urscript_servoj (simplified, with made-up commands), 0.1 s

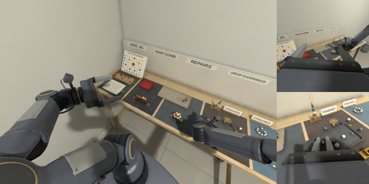R joints -11 58 22 109 50 -67 132, 569 -28 28, 85 -12 -51, -14 -99 1, 19. L joints 39 -41 -46 126 50 89 59, 183 367 321, 95 -30 -11, -32 -94 -12, 110. Torso joints 481. Base. Camera 27 58 644, 48 49 -73, 71 -70 0
right: servoj([-0.1958, 1.0099, 0.3794, 1.9056, 0.8733, -1.1724, 2.3007])
right: rq_move(212)
left: servoj([0.6771, -0.7080, -0.8045, 2.1947, 0.8790, 1.5463, 1.0356])
left: rq_move(0)
set_torso([0.481])
set_base([0.000, 0.000, 0.0000])

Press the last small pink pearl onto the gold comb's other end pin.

right: servoj([-0.1343, 0.9455, 0.3919, 1.9196, 0.8748, -0.9863, 2.1789])
set_base([0.000, 0.000, -0.0002])
